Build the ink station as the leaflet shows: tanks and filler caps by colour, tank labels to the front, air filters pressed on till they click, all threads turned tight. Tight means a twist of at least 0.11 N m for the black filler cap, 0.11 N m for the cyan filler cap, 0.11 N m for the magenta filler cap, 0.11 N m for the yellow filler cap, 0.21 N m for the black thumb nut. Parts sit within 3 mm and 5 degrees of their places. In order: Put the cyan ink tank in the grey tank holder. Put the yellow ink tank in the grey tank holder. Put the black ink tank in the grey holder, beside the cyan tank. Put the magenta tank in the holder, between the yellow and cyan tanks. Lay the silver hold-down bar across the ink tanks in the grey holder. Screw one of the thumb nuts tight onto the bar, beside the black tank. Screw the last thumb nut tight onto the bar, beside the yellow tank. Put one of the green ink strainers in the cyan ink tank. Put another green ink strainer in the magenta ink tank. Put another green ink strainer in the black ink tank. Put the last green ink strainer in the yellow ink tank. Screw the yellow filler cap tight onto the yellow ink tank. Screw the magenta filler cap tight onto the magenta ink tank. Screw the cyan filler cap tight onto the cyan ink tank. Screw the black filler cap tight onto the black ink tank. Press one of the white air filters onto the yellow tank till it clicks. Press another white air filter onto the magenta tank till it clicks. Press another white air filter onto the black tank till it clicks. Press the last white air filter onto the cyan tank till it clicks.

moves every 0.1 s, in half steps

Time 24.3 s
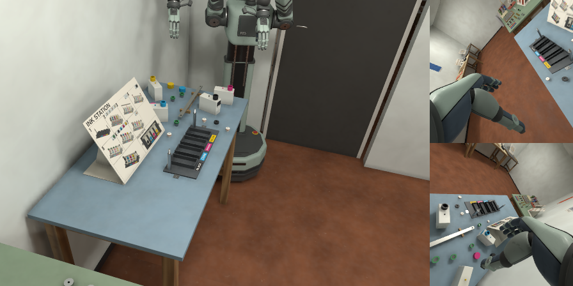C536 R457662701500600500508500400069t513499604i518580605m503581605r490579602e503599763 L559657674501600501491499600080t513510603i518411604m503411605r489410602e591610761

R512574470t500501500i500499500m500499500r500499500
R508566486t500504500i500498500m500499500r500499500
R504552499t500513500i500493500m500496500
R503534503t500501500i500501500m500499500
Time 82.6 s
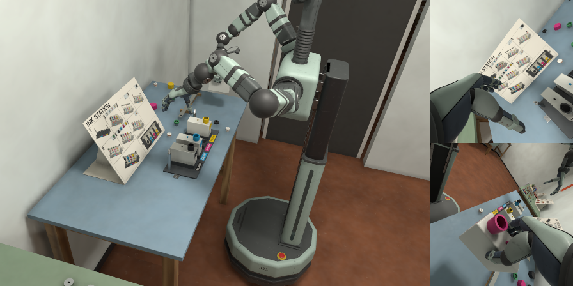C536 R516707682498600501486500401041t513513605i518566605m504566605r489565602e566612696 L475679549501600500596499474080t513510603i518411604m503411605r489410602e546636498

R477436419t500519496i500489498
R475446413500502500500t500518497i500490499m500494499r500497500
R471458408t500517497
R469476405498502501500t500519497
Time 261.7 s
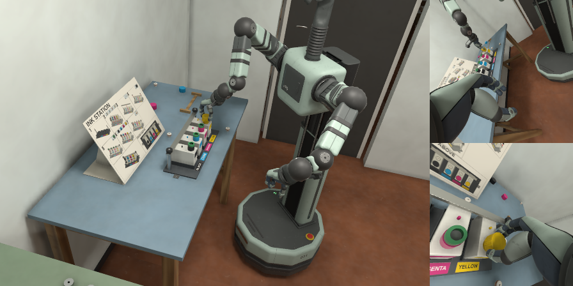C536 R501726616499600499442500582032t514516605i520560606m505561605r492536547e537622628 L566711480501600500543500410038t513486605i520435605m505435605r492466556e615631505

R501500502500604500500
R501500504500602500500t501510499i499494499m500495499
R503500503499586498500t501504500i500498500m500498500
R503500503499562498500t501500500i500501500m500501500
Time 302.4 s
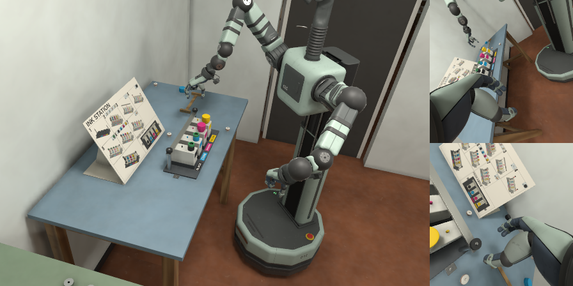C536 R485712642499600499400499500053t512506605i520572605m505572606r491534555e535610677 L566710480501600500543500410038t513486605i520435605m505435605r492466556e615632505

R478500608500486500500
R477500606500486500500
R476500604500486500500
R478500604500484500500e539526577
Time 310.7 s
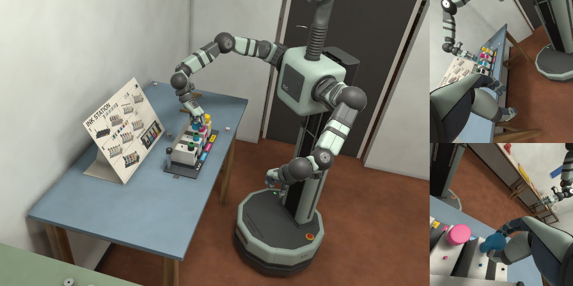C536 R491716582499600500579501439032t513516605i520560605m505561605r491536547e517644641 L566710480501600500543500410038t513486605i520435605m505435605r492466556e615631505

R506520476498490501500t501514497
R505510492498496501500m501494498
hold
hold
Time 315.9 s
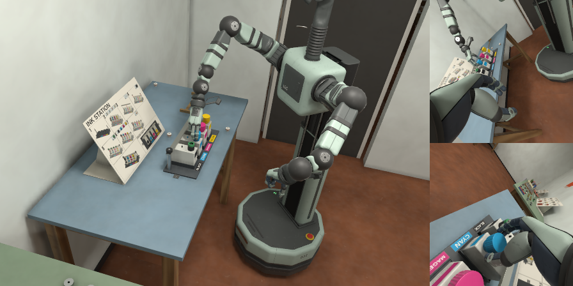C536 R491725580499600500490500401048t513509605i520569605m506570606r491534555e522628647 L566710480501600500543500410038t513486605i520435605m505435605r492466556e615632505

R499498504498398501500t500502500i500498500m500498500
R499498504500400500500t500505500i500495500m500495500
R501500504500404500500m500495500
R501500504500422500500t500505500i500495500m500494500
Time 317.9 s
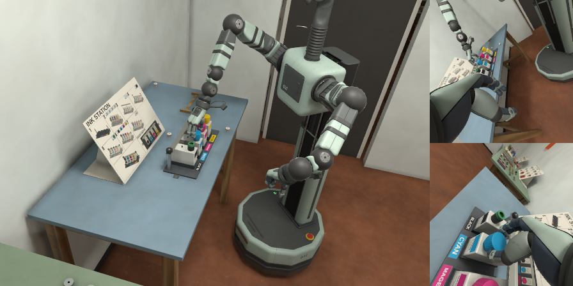C536 R491725580500600500434500425032t512516604i520561605m505560605r491535548e526625644 L566710480501600500543500410038t513486605i520435605m505435605r492466556e615632505

R503500501501600502500t502510498i499495499m500495499r500501499
R502500499500600500500t503516497i499492499m499492498e533516420
R500500500500600500500t503520495i499490498m499490497
R501500502500598500500t502515497i499493499m500492498
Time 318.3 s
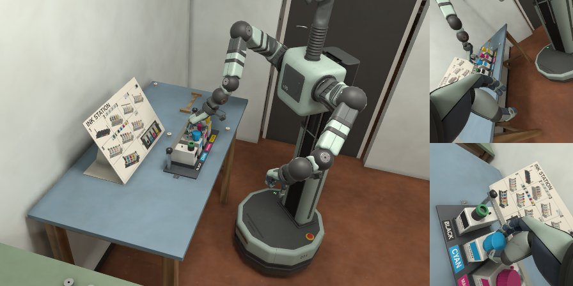C536 R491725580499600499400499491031t513517604i520561605m505560605r491536547e533626628 L566710480501600500543500410038t513486605i520435605m505435605r492466556e615631505

R503500501500580500500t500505499i500498499m501498499
R503500501500558500500t499499500i500501500m501501500
R503500501500532500500i500501500m500501500
R503500501500506500500t500499500i500501500m500501500
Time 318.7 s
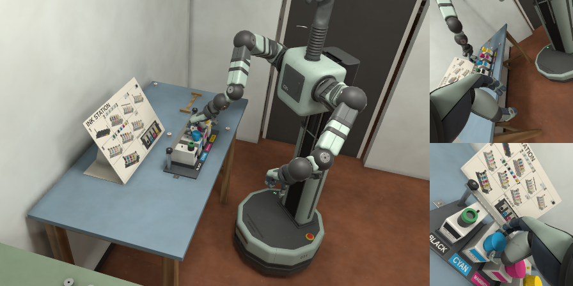C536 R491725580499600499404499527035t511515604i520562605m506562606r491536547e537633618 L566710480501600500543500410038t513486605i520435605m505435605r492466556e615631505

R503498503500480500500t501499500i500501500m500501500
R501498504500456500500t501497500i500504500m500503500
R501500502500430500500t501493500i499507500m500509500r500499502
R501500502500410500500t500495500m500507500r500498505
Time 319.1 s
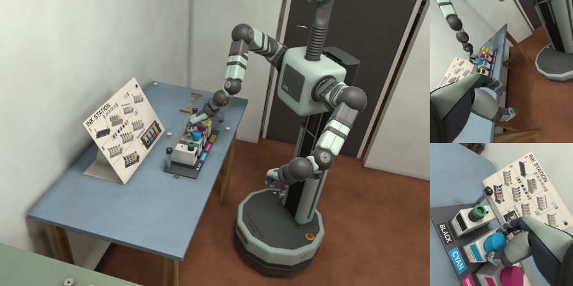C536 R491725580499600500401499485044t512511604i520567605m506567606r491535548e535628624 L566710480501600500543500410038t513486605i520435605m505435605r492466556e615631505

R501498504500402500500i500504500r500498506
R501498504500400500500t500499500
R501498504499400498500r500500504
R501498504497400499500
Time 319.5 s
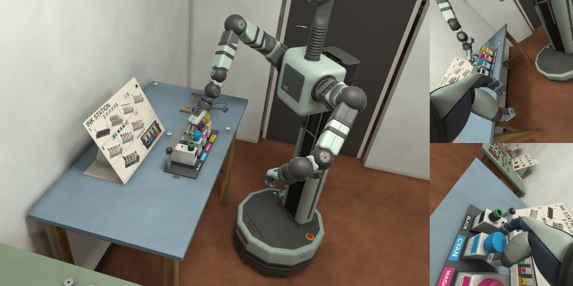C536 R491725580499600501438500422048t512509604i520570605m506570606r491534554e527624641 L566710480501600500543500410038t513486605i520435605m505435605r492466556e615631505

R501498502497400499500
R501498502498398501500
R501500502500398500500
R501500504499400498500t500502500i500498500m500498500
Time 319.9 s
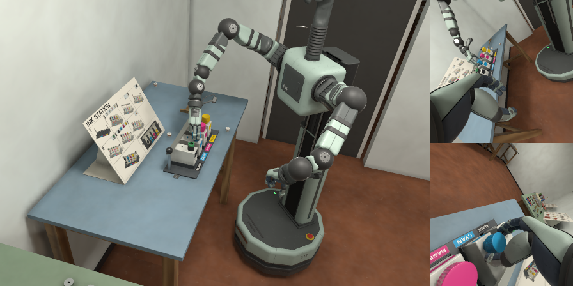C536 R491726580499600500510501400048t512509604i520570605m506570606r491534555e521631647 L566710480501600500543500410038t513486605i520435605m505435605r492466556e615632505

R501500504499400498500t500506500i500495500m500495500
R499498504500402500500m500495500
R500498506500422500500t500505500i500495500m500494500
R504500505500446500500t500504500i500495500m500494500
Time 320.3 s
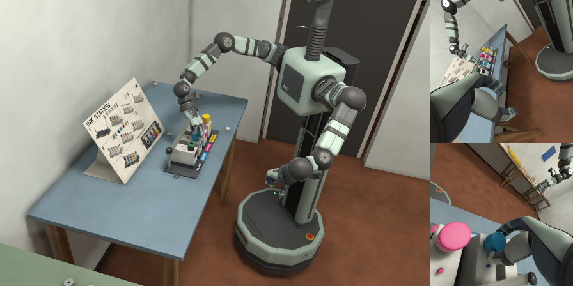C536 R491726580499600500568501427037t513514604i520564605m506564606r491534555e517644642 L566711480501600500543500410038t513486605i520435605m505435605r492466556e615631505

R504500505500470500500t500504500i500495500
Rt500504500
Rt500508498i499496499m500496498r500500499
Rt501519496i499491498m500491497r500500497
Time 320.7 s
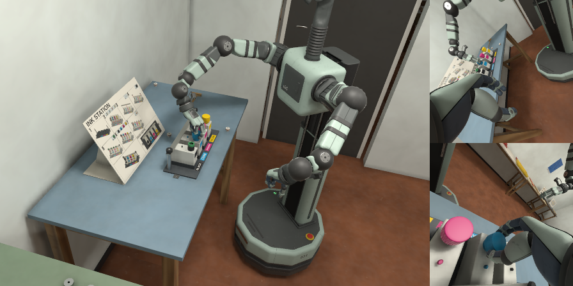C536 R491726580498600500574501433034t513516605i520562605m505561606r491534555e517647640 L566710480501600500543500410038t513486605i520435605m505435605r492466556e615631505

R501500502500504500500t502526492i499488497m499487495
R501498502500522500500i499488497
R503498503500544500500t503526493i498486497m499486496r500500498
R503498503500570500500t503523493i498487497m500487496r500500498
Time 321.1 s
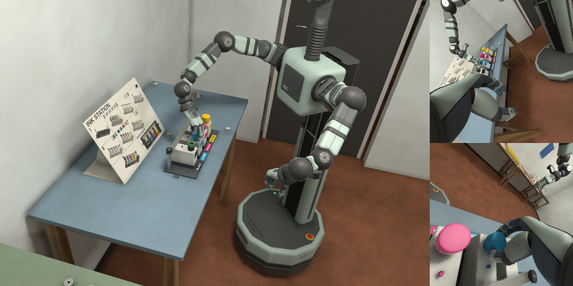C536 R491726580499600500562501422031t512518604i520561605m504560605r491534552e517643642 L565710480501600500543500410038t513486605i520435605m505435605r492466556e615631505

R503500503500590500500t503522494i498488497m500489496r500500498e510442535
R503500503498598501500t503518496i499491498m501491497r500500498
R503500503500600500500t503514497i499493499m501493498r500500498
R503500501500600500500t503512498i499494499m501494499r500501498
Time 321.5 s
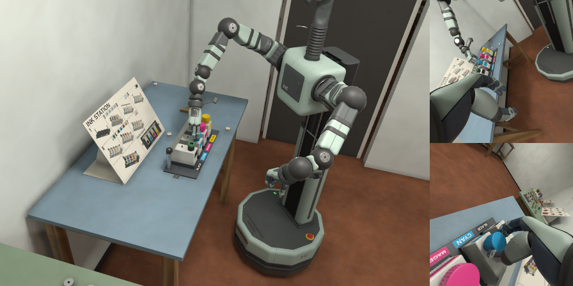C536 R491726580499600500485500401031t512517604i520561605m505560605r491534549e521630648 L566710480501600500543500410038t513486605i520435605m505435605r492466556e615631505

R503500501500600500500t502510498i499495499m500495499r500501498
R503500501500600500500t502509498i499495499
R503500501500600500500t502510498r500501499
R503500501500600500500t502513498i499494499m500493498r500501499
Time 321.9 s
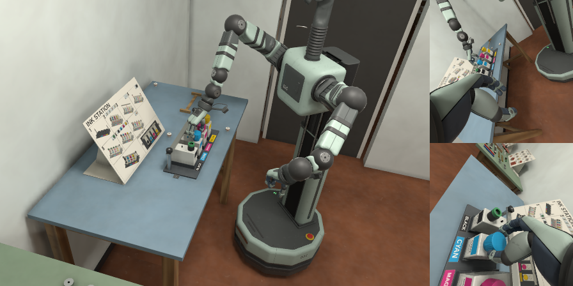C536 R491726580500600500421499439032t512516604i520561605m505561606r491535548e527624640 L566710480501600500543500410038t513486605i520435605m505435605r492466556e615632505

R501500502501600502500t503517496i499492498m500491497
R501500502501602502500t503519496i499491498
R502500499500598500500t502514498i499493499m500493498
R503500501500580500500t500505500i500498500m500498500
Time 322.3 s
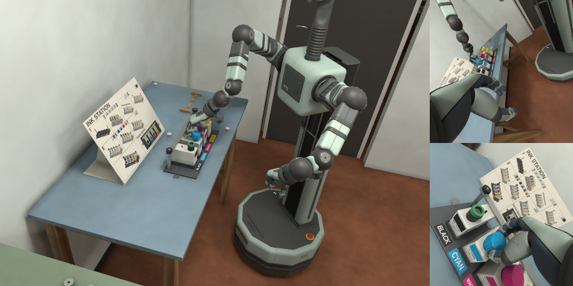C536 R491726580499600499400499507032t512516604i520561605m505560605r491536547e535629623 L566710480501600500543500410038t513486605i520435605m505435605r492466556e615631505

R503500501500558500500t500499500i500501500m500501500
R503500501500532500500m500501500
R503500501500506500500t500499500i500501500m500501500
R503498501500480500500i500501500m500501500
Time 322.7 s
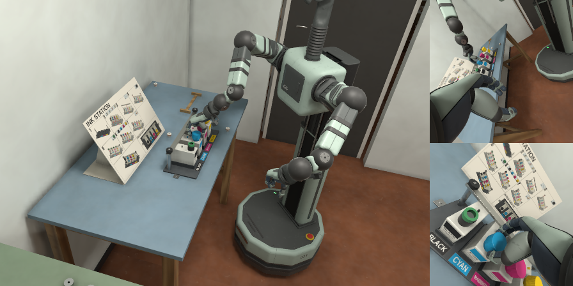C536 R491726580499600499403499523035t512514605i520562605m505562606r491536547e538633618 L566710480501600500543500410038t513486605i520435605m505435605r492466556e615631505

R501498504500456500500t500497500i500504500m500503500e483482530
R501500504500430500500t501494500i500507500m500509500r500499503
R501500504500410500500m500507500r500498505
R501498504499402498500t501497500r500498506
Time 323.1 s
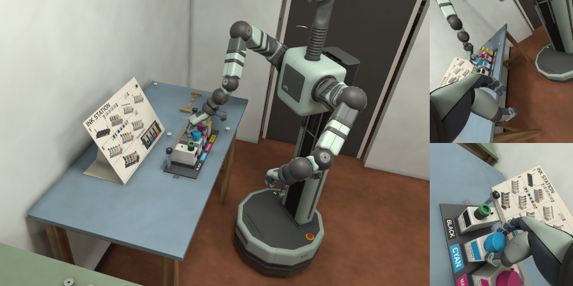C536 R491726580499600500405499467047t512509605i520568605m505570606r491534551e533626628 L566710480501600500543500410038t513486605i520435605m505435605r492466556e615631505

R501498504499400498500r500499505
R501498504497400499500
R501498502497400499500r500500502
R501498502498398501500
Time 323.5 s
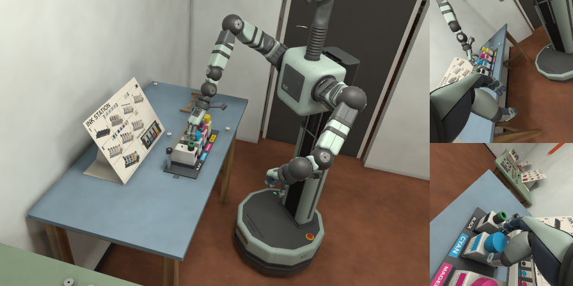C536 R491726580499600500445500416048t513509605i520569605m505570606r491534554e525625644 L566710480501600500543500410038t513486605i520435605m505435605r492466556e615631505

R501498502498398501500r500500501
R501500504499400498500
R499500504500400500500t500502500i500498500m500498500
R499498504500400500500t500505500i500495500m500494500
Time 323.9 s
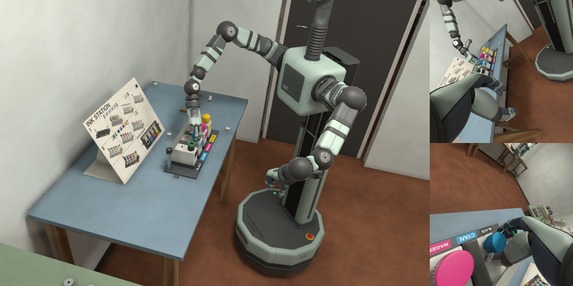C536 R491726580498600500528500404047t513510605i520568605m505569606r491534555e519634646 L566710480501600500543500410038t513486605i520435605m505435605r492466556e615632505

R501498504500402500500
R501500504500422500500t500505500i500495500m500494500
R503500503500444500500t500504500i500495500m500494500
R504498505500470500500t500504500i500495500
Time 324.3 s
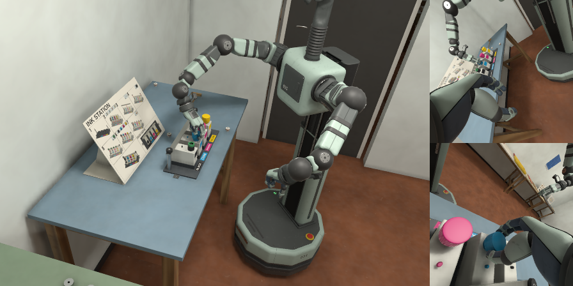C536 R491726580498600500573501432035t513515605i520562606m505562606r491534555e517646640 L566711480501600500543500410038t513486605i520435605m505435605r492466556e615631505

Rt500504500i500499500
Rt500505499i499497499m500497498
R501500504t501516497i499492498m500492497r500500498
R501500504499504498500t502524493i498488497m499488495
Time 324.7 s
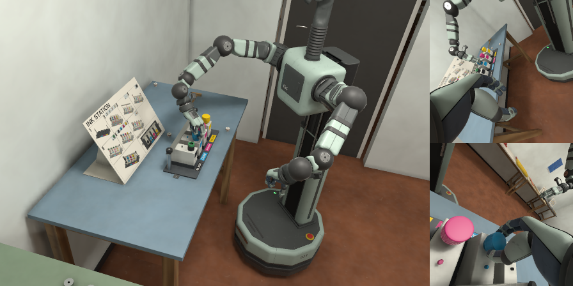C536 R491726580498600500574501433032t513516605i520561605m505560605r491534555e517647640 L566710480501600500543500410038t513486605i520435605m505435605r492466556e615631505

R503498503499520498500t502523494r500500497
R503500501500544500500i499488498
R503498501500570500500t502521495m500489497r500500498
R503498503500590500500t502519495i499489498r500500498e512440534
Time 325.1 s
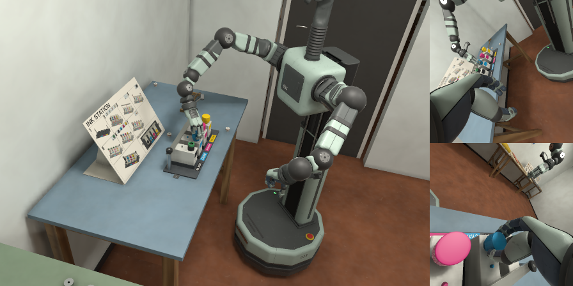C536 R491726580499600500541500409031t512517604i521560605m504560605r491534552e518640643 L566710480501600500543500410038t513486605i520435605m505435605r492466556e615631505

R503500503500598500500t502517496i499491498m501491498r500500498
R501500504500600500500t502513497i499493498m501493498r500500498
R501500502500600500500t502510498i499495499m500494498r500501498
R503500501500600500500t502508499i499496500m500495499r500501498
